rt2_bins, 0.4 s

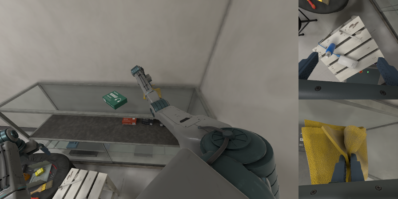R 721 -607 1112, -10 -55 -83, -55 -66 51, 8. L 724 239 991, 0 0 -100, 0 -100 0, 110. Camera 121 -59 1617, 58 -52 -62, -67 -75 0

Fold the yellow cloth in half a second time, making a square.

0 136 136 100 115 134 133 238 128 128 128 128 128 128 0
